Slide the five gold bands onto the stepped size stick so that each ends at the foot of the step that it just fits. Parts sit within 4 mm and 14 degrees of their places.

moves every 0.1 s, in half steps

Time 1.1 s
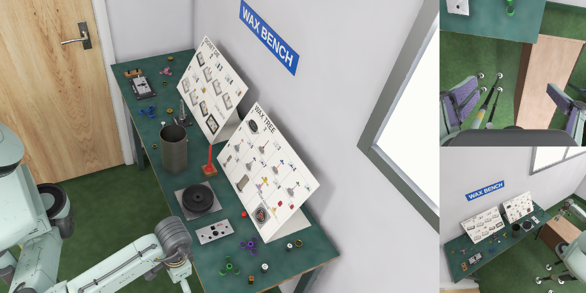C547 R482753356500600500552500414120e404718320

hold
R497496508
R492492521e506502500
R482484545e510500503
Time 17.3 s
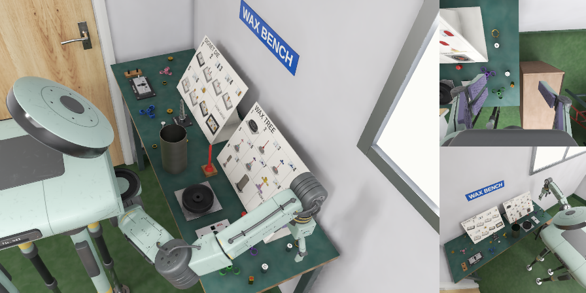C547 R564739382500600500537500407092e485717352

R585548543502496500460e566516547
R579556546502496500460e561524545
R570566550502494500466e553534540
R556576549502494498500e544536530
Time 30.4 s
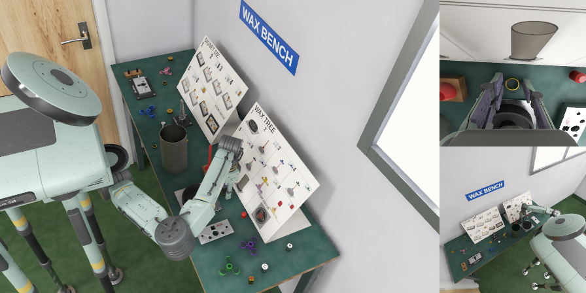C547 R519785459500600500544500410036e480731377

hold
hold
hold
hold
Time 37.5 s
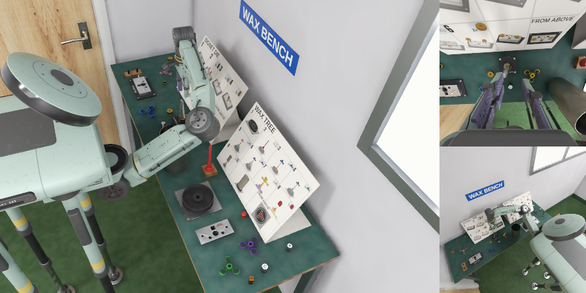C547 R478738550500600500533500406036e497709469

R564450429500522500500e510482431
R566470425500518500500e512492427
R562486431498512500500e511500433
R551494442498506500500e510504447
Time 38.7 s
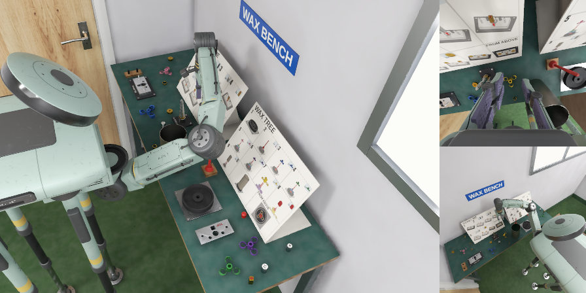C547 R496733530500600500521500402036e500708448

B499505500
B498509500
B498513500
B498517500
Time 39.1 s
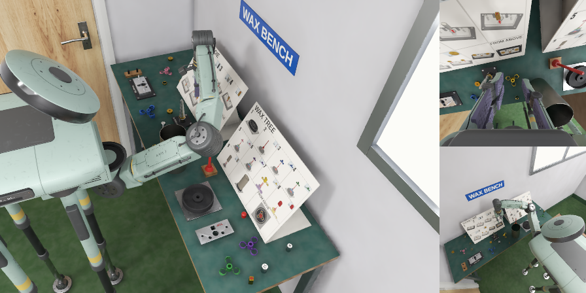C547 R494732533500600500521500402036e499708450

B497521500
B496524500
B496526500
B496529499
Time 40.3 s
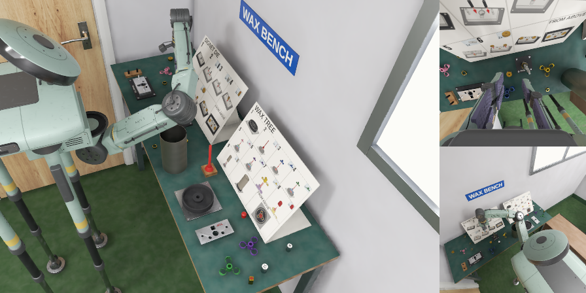C547 R471733571500600500521500402036e477708487

B493546500
B493546500
B493547500
B493545499
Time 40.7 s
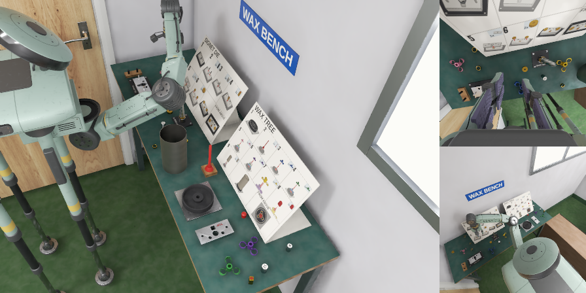C547 R461732588500600500521500402036e467708504

B493545500
B493544500
B494543500
B494541499
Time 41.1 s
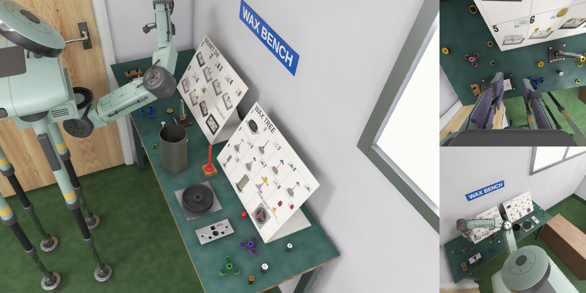C547 R451733604500600499521499402036e457708520

B494539500
B494537500
B495534500
B495531499
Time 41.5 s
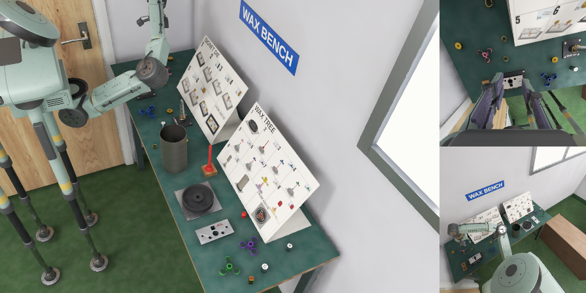C547 R444733618500600499521499402036e449708534

B496528499
B496525500
B497523500
B497519500
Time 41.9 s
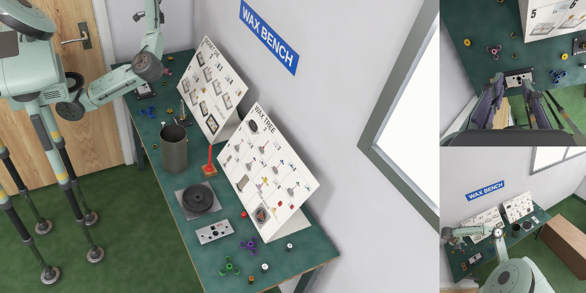C547 R438733626500600499521499402036e443708543

B498515500
B498511500
B499507500
B499504500
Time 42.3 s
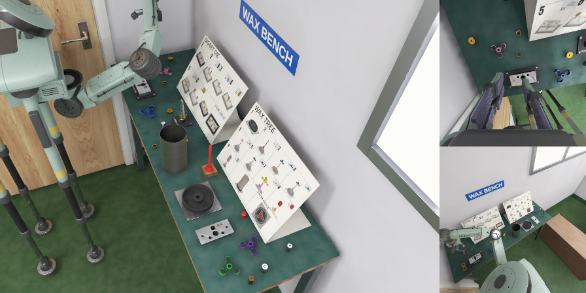C547 R436733630500600499521499402036e440708547

hold
hold
hold
R510498505
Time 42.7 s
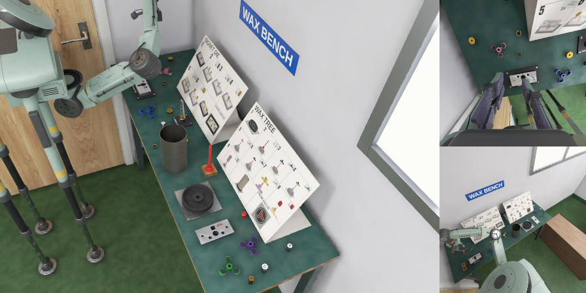C547 R436733630500600500521500402036e440708548

R519500510
R539518519
R558538527
R576552530500500498500
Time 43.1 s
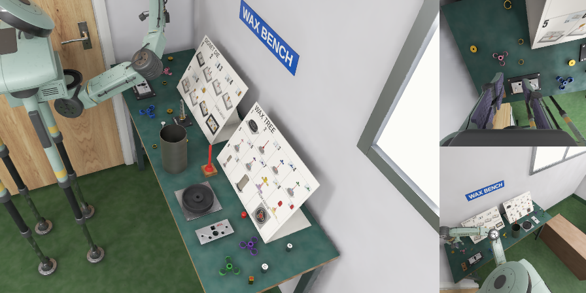C547 R446737635500600499521499402036e442711551

R584558529500500494500e513528519
R584560527503500492500e511526517
R586562527503500492500e511530519
R586564525503500492500e510532521
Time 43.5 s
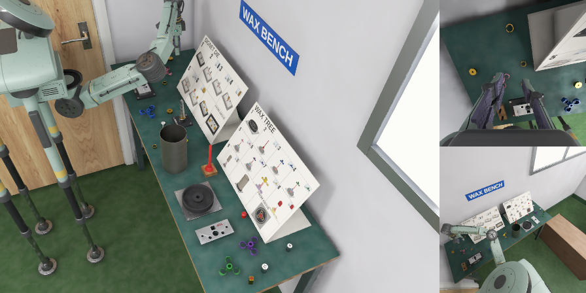C547 R464750640504600500521499402036e444717556

R584564525503498492500e510532523
R582568525503498490500e510534525
R580568525e508534531
R578562522502500494500
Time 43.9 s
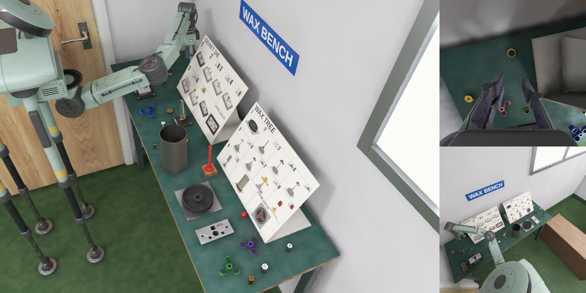C547 R481764646508600501521499402036e446725562

R573552518
R559548513500500496500
R542544507
R522534504
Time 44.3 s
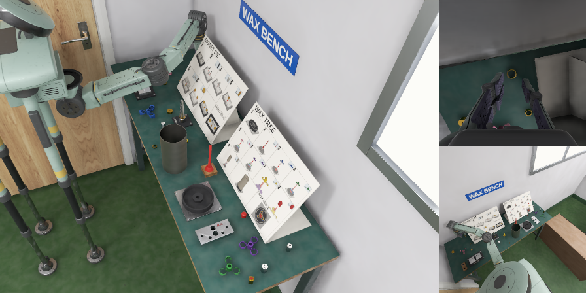C547 R492774648509600501521499402036e446731568

R510520501
hold
R500504500
R500500500
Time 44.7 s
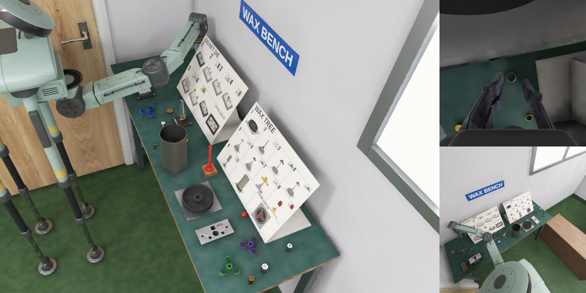C547 R493776648510600501521499402036e446733568

hold
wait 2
R502514502
R502528504
R502538504e502512496
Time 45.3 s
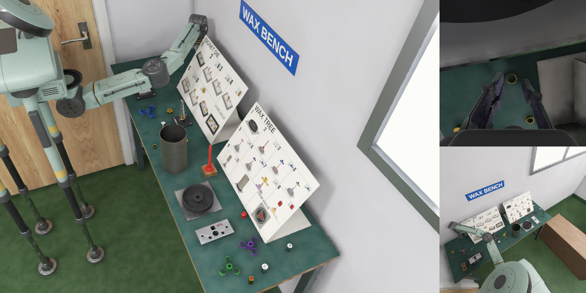C547 R493779648510600501521499402036e447734568

R502536502
R502524500
R500516500500500500464
R500508500
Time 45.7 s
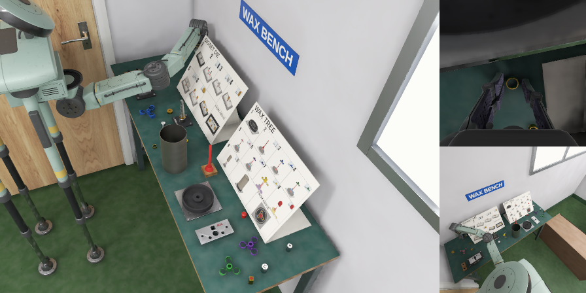C547 R493784649510600501521499402035e447736568

R500504498
hold
hold
hold
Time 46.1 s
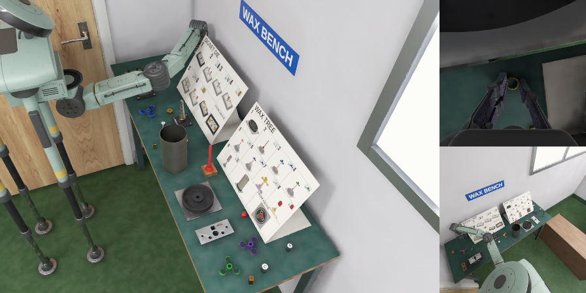C547 R493785648510600501521499402024e447736567

R498488502
R492472501
R470452498
R446440492
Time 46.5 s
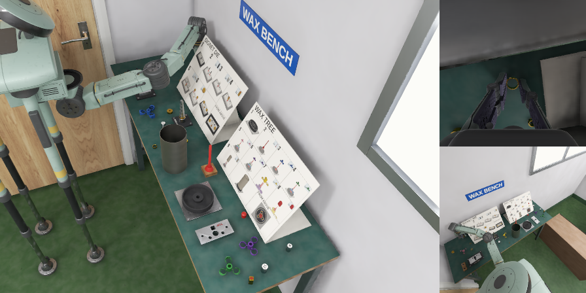C547 R491780648510599501521499402023e447734567

R427438484500498500500e499460458
R414444475500496502500e500462448
R413450461500494502500e501468440
R420452445500492502500e499470432
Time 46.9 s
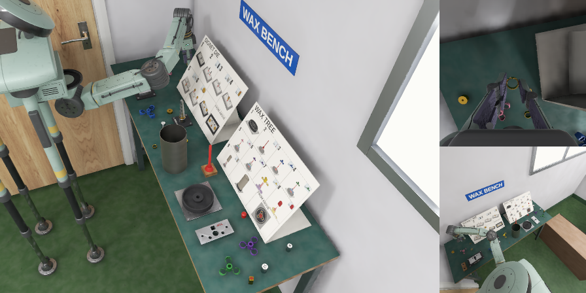C547 R474768643511599502524500403023e447726556

R436452429500490502500
R451452416500488504500
R467458405498488504500
R482466398498488502500
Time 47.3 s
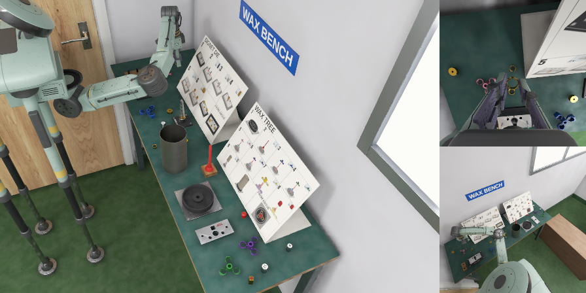C547 R463758627510599503531500405023e447722538

R497474391498490502500e486496403
R507480392498490502500e482502404
R515484389498490502500e477508406
R519488393e467496407
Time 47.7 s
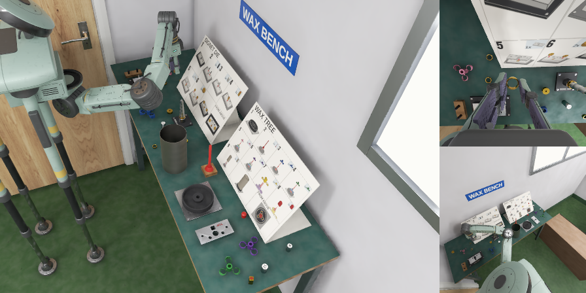C547 R464753604510599504538499408023e443723518

R521488391500496502500e455484406
R521488393e457494414
R521490391e460510421
R520492395e452498426
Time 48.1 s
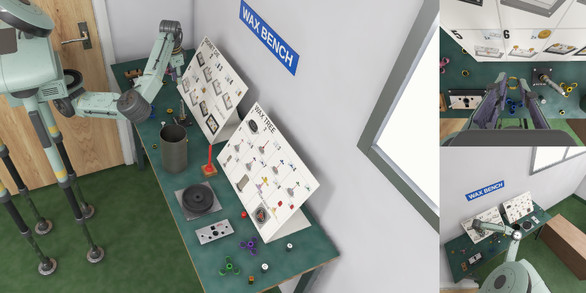C547 R468751581509599504540500408023e434722499

R518492399e443484431
R515490409e452492444
R512494423e465506455
R511498439e475510466
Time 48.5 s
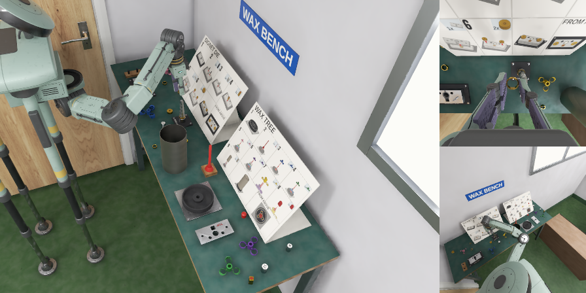C547 R471749564509600504540500408023e424721486

R507502460498500500500
R504502476
R501502490
hold
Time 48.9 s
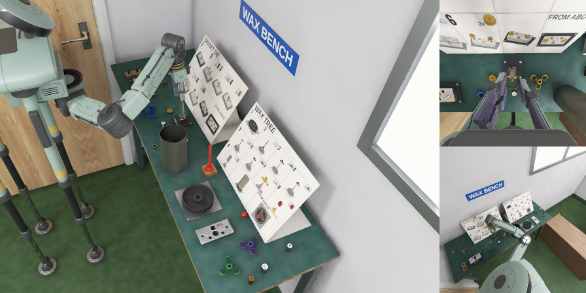C547 R472749556509600504540500408023e422723483

hold
R500508500
R500518500
R500528500
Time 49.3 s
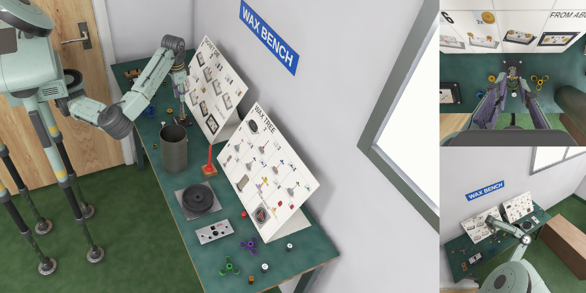C547 R472752556509600503540499408023e422723483

R500536500e497514492
R500546500e485498487
R500552500e483494487
R498552500e489506487
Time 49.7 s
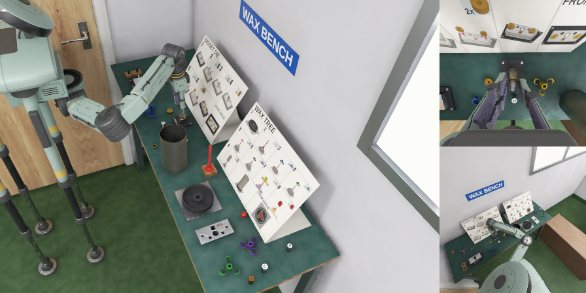C547 R472762556509600503540499408023e420724481

R500546500e497518490
R500538500
R500530500
R500524500
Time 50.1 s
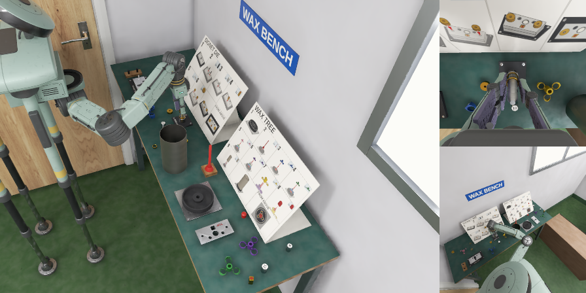C547 R472769556509600503540499408023e420728479

R500520500
R500518500
R498512500
R498506500
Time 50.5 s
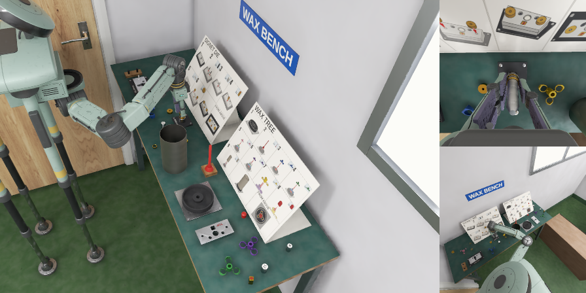C547 R472773556509600503540499408023e420730478

hold
hold
R498500498500500500510
hold
hold
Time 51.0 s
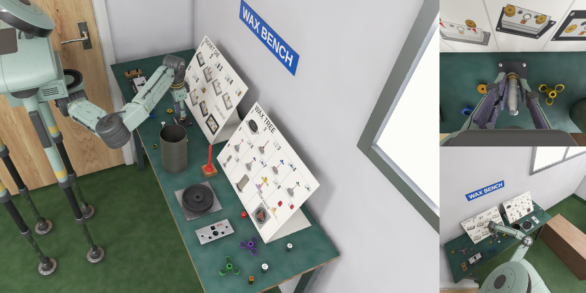C547 R472773556509599503540499408028e420730478

hold
R502498502
R502486502
R500468500
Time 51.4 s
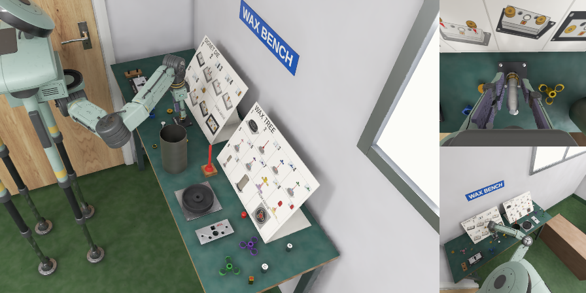C547 R472772556509600503540499408034e420730479

R500438500e497466510
R500414500e497454516
R500402500e496450520
R498408504e498456522
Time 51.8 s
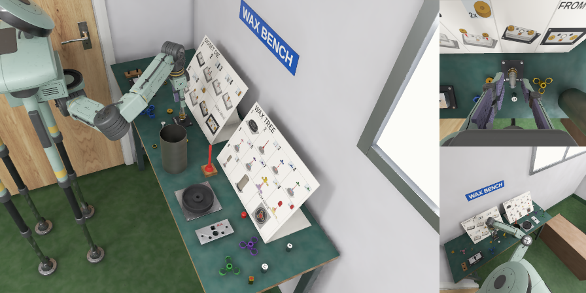C547 R472755556509599504540500408034e419721481

R492428521500500502500e506460529
R484452545e515466535
R474480574498500502500e525470544
R466500594498500504500e534474555
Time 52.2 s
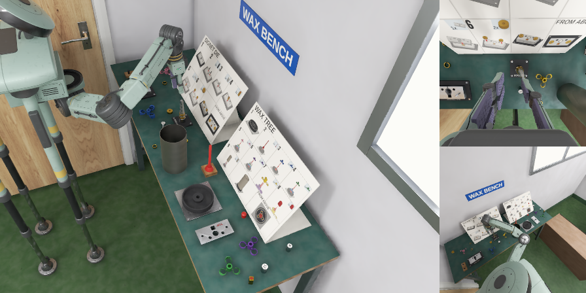C547 R469744564508600503540500408034e422714489

R462514603498500504500e537478561
R462522603500500504500e537484563
R462528603500500506500e549506570
R464534599500500506500e556524575
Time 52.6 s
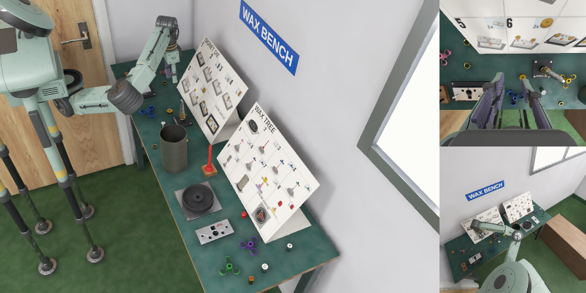C547 R462747584506600502540499408034e431711502

R464542599500500506500
R464546597498500504500
R464550593500500504500
R467554590500500504500e526508572
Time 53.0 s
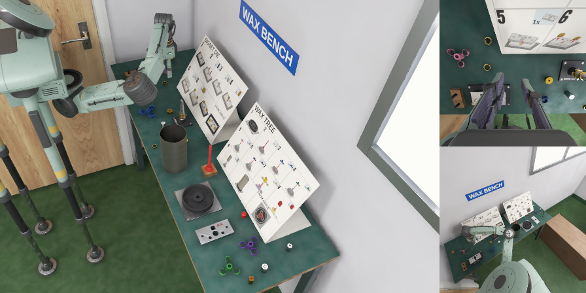C547 R453758607502600499540499408034e440714519

R472562580
R476564570
R482560553
R487552535
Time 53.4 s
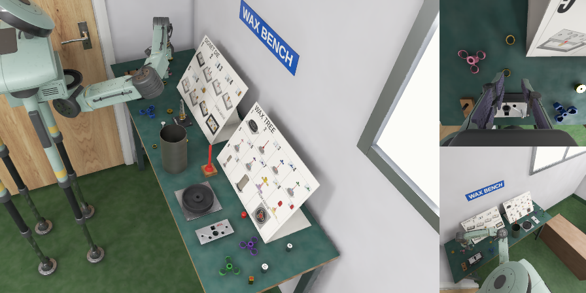C547 R448769621500600499540499408034e444718532

R492536519
R497524510e504506506
R500510504e500500502
Re500500498
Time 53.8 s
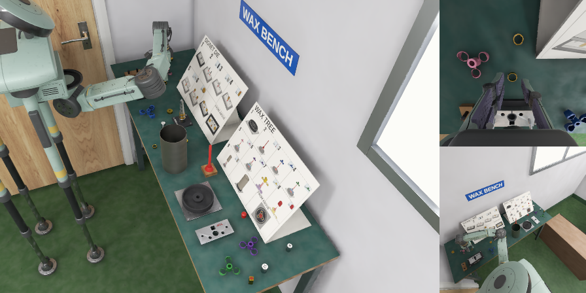C547 R447776625501600499540499408034e446720535

R500500498500500502500
hold
hold
R500514500
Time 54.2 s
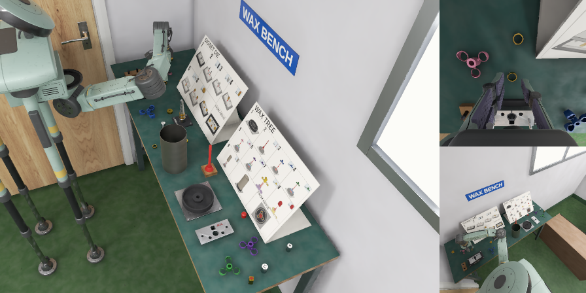C547 R447777624500600499540499408034e446720534

R500526500
R500536500
R500534500
R500526500e502506498
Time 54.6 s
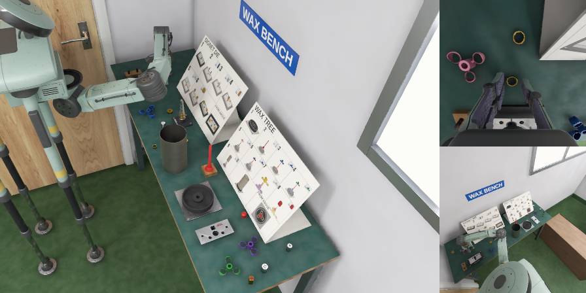C547 R447783624500600499540499408034e447724534

R500516500500500500466
R500508500
R500504500
hold
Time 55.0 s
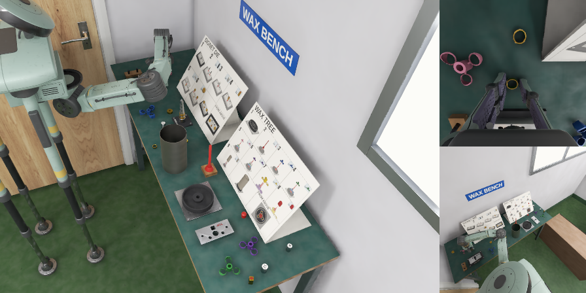C547 R447785624500600499540499408023e447724534

hold
hold
hold
hold
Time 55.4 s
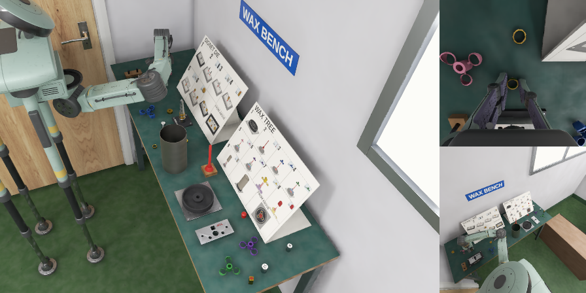C547 R447785624500600499540499408021e447724534

R500486500
R500468496
R505442486
R510422473e482464476
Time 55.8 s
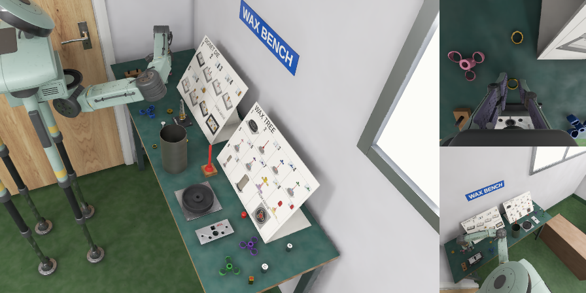C547 R447781624500600499540500408021e446722533

R518414455
R523414440500502500500
R528428426500504500500
R533436414498506500500e471478431
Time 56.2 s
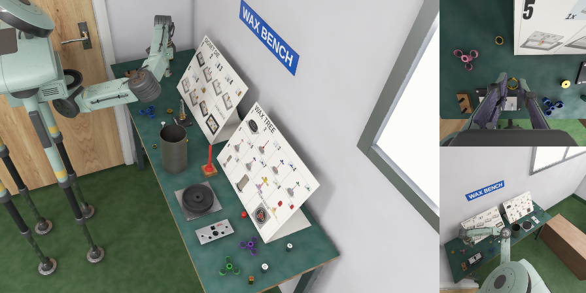C547 R452761611500600500539500408021e441716522

R533450408498506500500e469484431
R536458405498506500500e470492429
R538468403500506500500e469500431
R538474401498506500500e469504433
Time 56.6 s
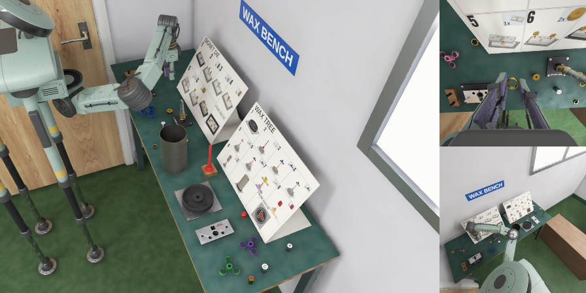C547 R460752591500600500535500406021e435714507

R538482399498506500500e469510437
R538486399498506500500e467512439
R536494401e468516443
R533500408e472516450
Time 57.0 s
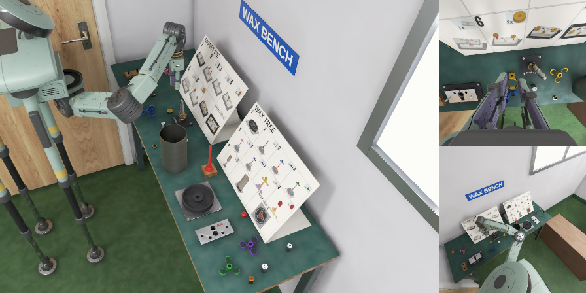C547 R467749570500600500531500405021e428716494

R528504426e477516460
R523506442e482512470
R515506461
R508504479
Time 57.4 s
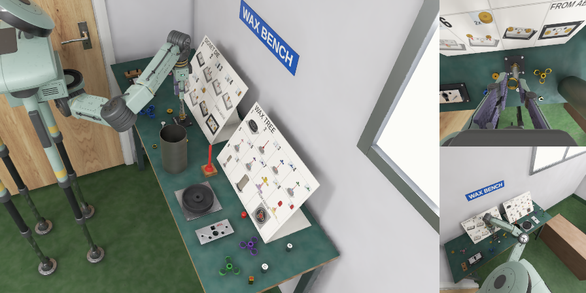C547 R472750558500600500531500405021e424719487

R505502490
hold
R500500500
hold
R500502500
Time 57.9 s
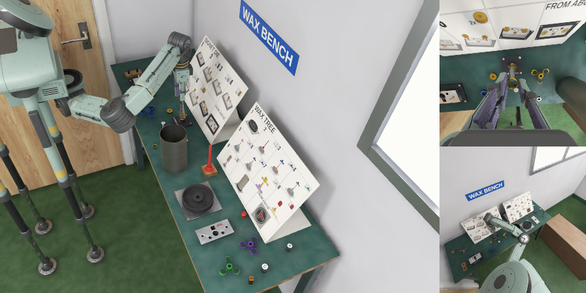C547 R473750556500600499531499405021e424720487

R500508500
R498518500
R498530500
R500538500
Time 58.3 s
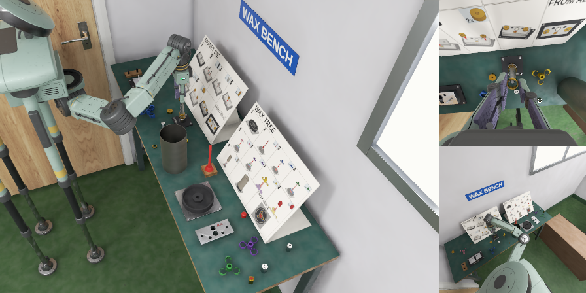C547 R473754556500600499531499405021e424722486

R500544500
R500546502e499520490
R500540500e499516492
R500532500e500516494
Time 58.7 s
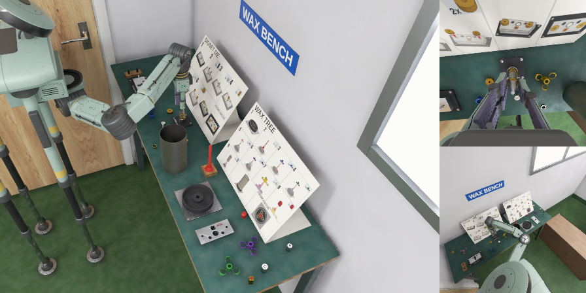C547 R473763556500600499531499405021e424726484

R500526500e500514494
R500524500e498510494
R498520500
R498514500
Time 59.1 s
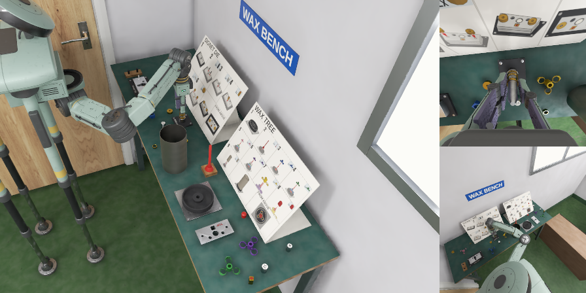C547 R473768556500600499531499405021e424728483

hold
hold
hold
R498500500500500502510
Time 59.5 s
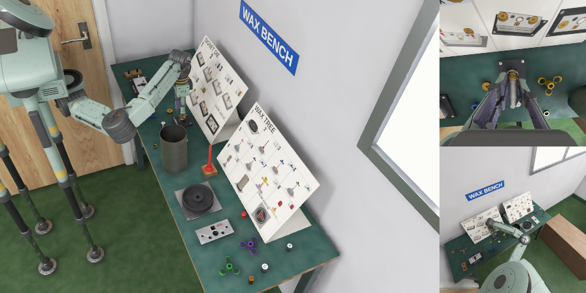C547 R473769556500600499531499405021e424729483

hold
hold
hold
hold
hold
